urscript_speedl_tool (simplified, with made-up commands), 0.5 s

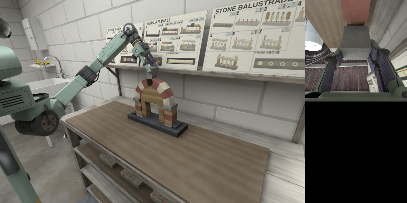R -12 137 838, 44 82 -37, 64 0 77, 50. Base. Camera 498, -2 37 93, 100 7 0

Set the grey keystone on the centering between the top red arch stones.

speedl(in_tool([0.030, 0.000, 0.045, 0.01, 0.00, 0.02]), a=5)
rq_move(162)
set_base([0.000, 0.000, 0.000])
